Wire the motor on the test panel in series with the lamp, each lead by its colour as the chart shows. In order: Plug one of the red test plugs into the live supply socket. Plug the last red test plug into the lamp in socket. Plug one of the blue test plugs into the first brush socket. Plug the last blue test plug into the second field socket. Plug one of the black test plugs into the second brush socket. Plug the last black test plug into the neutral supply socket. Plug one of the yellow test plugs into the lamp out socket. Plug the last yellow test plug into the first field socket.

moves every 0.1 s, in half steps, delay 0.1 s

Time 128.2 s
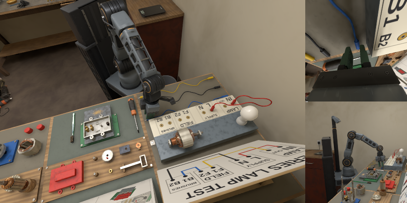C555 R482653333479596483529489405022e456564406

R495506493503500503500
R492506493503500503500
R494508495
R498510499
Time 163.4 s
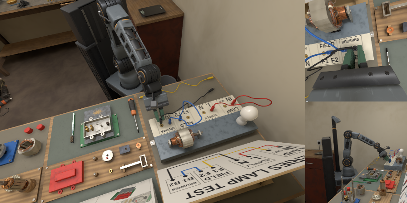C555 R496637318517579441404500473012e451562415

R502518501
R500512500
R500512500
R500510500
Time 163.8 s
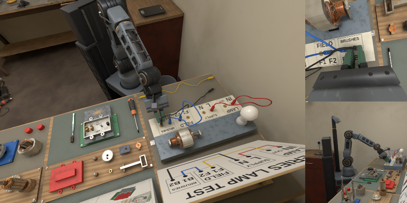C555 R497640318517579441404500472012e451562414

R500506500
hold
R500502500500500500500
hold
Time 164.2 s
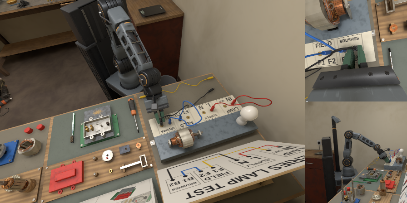C555 R497641318517579441404500472012e452563413

hold
R500506500
R500512500
R500514500
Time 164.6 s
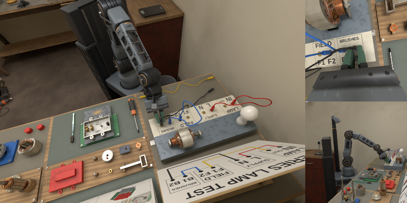C555 R497642318517578440404500472012e452563413

R500516500
R500516500
R500520500
R500524500
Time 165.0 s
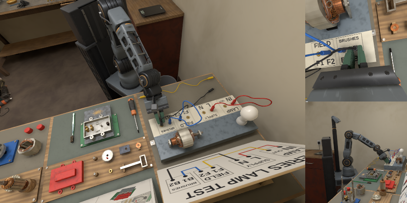C555 R497643318518578440404500472012e452563412

R500528500
R500530500
R499528502
R501502498500500500500
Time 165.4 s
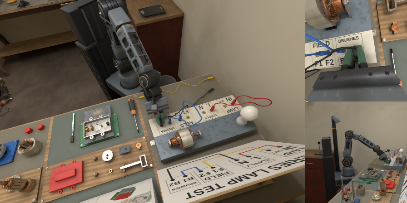C555 R497644318518577439404500472012e452563412

R500500500504500501500
hold
hold
hold
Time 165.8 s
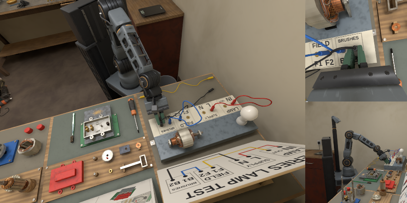C555 R497644318518578440404500472012e452563412

hold
R500500500502500501500
R499498502
hold
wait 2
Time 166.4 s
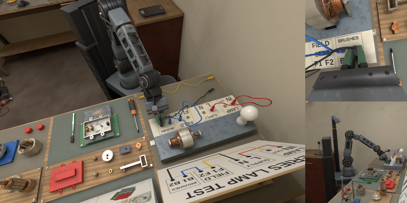C555 R497644318518578440404500472012e452563412

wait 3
R499498502502502501516
hold
R499498502500500500500
hold
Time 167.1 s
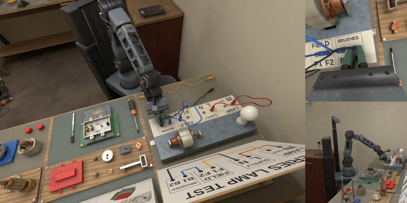C555 R497644318517579441404500473012e453563412

hold
hold
hold
hold
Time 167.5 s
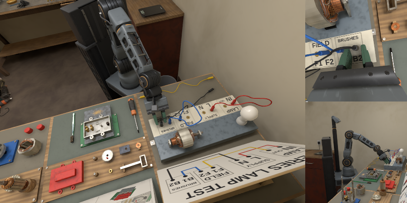C555 R497644318517579441404500472028e452563412

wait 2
R499484510
R502466523501500498500
R513452540503504490500
R529448552507510480500
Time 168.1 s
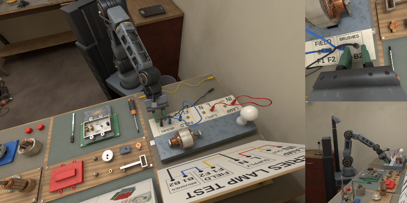C555 R497641321517579441404500472028e451562415

R550450561517518467500
R567458566528522458500
R577472564538524456500
R583482560544524458500
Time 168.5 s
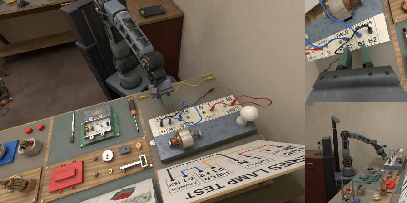C555 R505631331526580445403520483028e445562424

R584490556548522462500
R583496553553522466500
R585502552556522469500
R583508550559522471500
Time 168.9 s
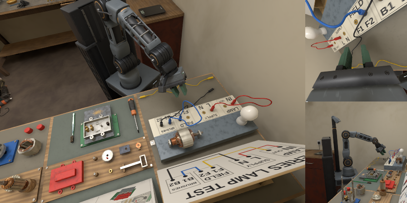C555 R524628345544584469415550516028e448562421

R580512548561520476500
R580516545562520480500
R579522544562520482500
R577526542564520484500
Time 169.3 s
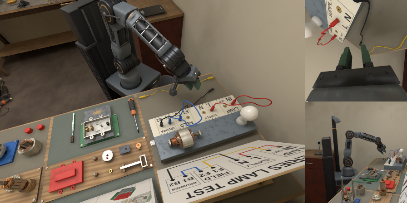C555 R542630356556582498430549552028e456563413

R574532540566518488500
R571538537565518492500
R563546531559518495500
R553552527554516499500
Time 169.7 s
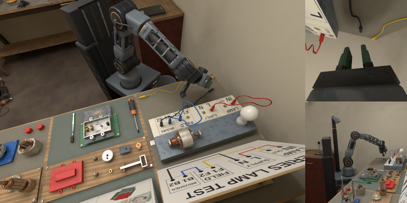C555 R558636365565571526443524579028e467567404

R540556518537510500500
R526556509518506500500
R512540505
R503526503503500500500
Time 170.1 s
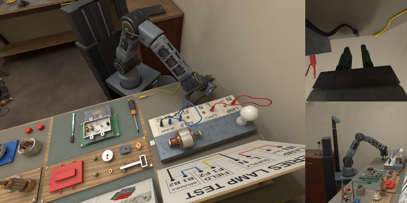C555 R567647369568562539450501587028e478573396

R500512500
hold
hold
hold
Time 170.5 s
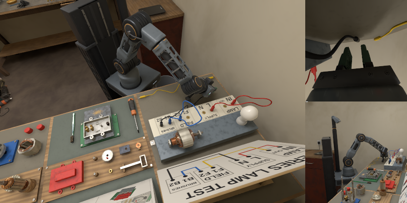C555 R567651369568561540450500587028e479574395

R508508509500490500500
R513516519498480499500
R510524513500484500500
R502524504
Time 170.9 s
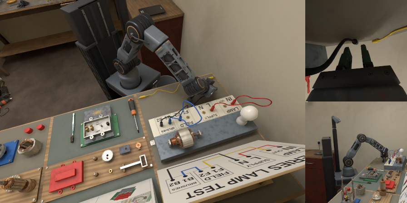C555 R569653372565561545443500582028e481575394

R500520500
R500512500
hold
hold
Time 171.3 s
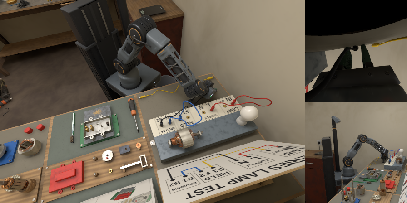C555 R569656372564561546442500581028e484577392

R500502500499500502472
hold
R500502500500500500500
hold
hold
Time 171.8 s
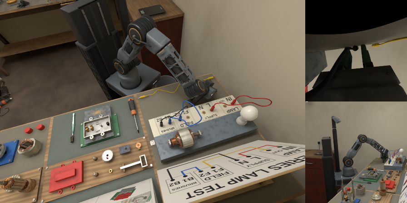C555 R569656372564561546442500581026e484577393

hold
hold
hold
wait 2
R497484503
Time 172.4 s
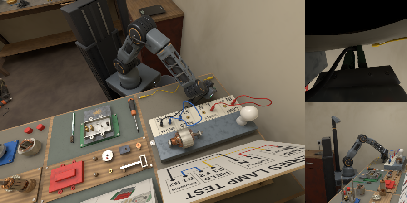C555 R569656372564561546442500581011e484577393

R496466505499498502500
R490448502486492501500
R486440498472486499500
R481442492456478502500
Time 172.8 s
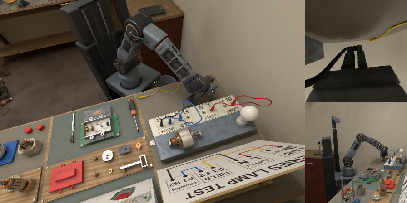C555 R568649372562565544439506579011e481574395

R476450485447474507500
R476460479441472510500
R474468475441472513500
R474476472442474516500
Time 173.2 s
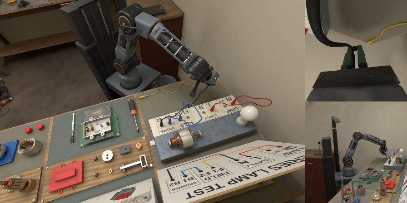C555 R562639368551582525424530557011e474569402

R474478469440474517500
R472482465440472517500
R473486461442472519500
R471490460444474523500
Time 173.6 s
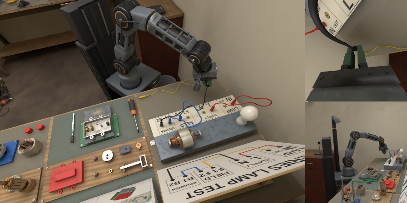C555 R556634361537593495411537525011e469567407

R473492458444474523500
R474494454445474524500
R475496447445472527500
R476502439448474529500
